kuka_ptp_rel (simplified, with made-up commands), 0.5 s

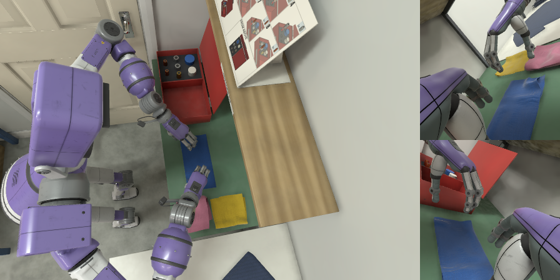R joints 87 56 -83 123 53 -29 23, 442 -36 94, 10 31 -94, 57 76 31, 70, tips 15 4 125, 21 90 125, 4 90 125, -13 90 122. L joints 92 73 -95 137 20 -30 51, 412 122 95, 25 -19 -95, -67 67 -31, 70, tips 15 -5 125, 21 -90 126, 4 -89 126, -12 -89 122. Torso joints 420. Base. Camera 364 -247 1113, 15 34 -93, 98 -15 11

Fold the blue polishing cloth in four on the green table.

R: PTP_REL {A1 11.70, A2 -10.66, A3 -8.66, A4 -14.73, A5 30.12, A6 -2.16, A7 -30.24}
R: GRIP(74.2)
L: PTP_REL {A1 13.81, A2 -7.54, A3 -10.91, A4 -6.79, A5 25.04, A6 3.41, A7 -26.28}
L: GRIP(75.3)
